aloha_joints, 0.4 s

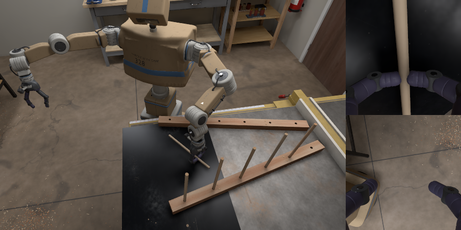R joints 95 37 4 2 -85 -79 120, 525 -481 145, 24 17 -96, 32 -94 -9, 65, tips 0 -41 146, 0 41 147. L joints 102 40 -120 74 -70 9 99, 463 411 3, 4 8 -100, -90 43 0, 4, tips 0 12 128, 0 -9 129. Torso joints 491. Base. Camera 1028 514 987, -61 -25 -75, -36 93 -2
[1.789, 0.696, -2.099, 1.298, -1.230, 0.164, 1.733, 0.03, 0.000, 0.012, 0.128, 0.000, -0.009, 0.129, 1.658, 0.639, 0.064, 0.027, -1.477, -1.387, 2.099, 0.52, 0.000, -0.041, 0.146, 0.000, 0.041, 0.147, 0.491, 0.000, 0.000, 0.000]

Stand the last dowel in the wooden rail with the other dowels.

[1.879, 0.757, -2.043, 1.375, -1.295, 0.181, 1.773, 0.00, 0.000, -0.005, 0.117, 0.000, 0.016, 0.110, 1.658, 0.640, 0.063, 0.027, -1.479, -1.386, 2.101, 0.52, 0.000, -0.042, 0.146, 0.000, 0.041, 0.147, 0.491, 0.000, 0.000, 0.000]
